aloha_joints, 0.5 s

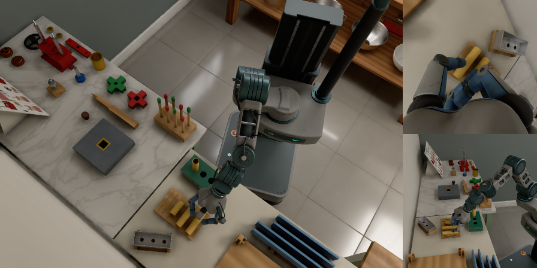R joints 82 -88 33 92 21 28 102, 619 -216 69, 44 -27 -86, -37 -92 10, 31, tips 0 -25 158, -23 0 94, 0 25 159, 17 0 124. Torso joints 515. Base. Camera 894 -172 1335, -43 -9 -90, -27 96 3
[1.437, -1.544, 0.574, 1.614, 0.364, 0.486, 1.779, 0.19, 0.000, -0.025, 0.158, -0.023, 0.000, 0.094, 0.000, 0.025, 0.159, 0.017, 0.000, 0.124, 0.515, 0.000, 0.000, 0.000]

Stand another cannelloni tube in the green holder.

[1.439, -1.544, 0.598, 1.626, 0.354, 0.451, 1.789, 0.20, 0.000, -0.025, 0.158, -0.024, 0.000, 0.097, 0.000, 0.025, 0.159, 0.021, 0.000, 0.119, 0.515, 0.000, 0.000, 0.000]
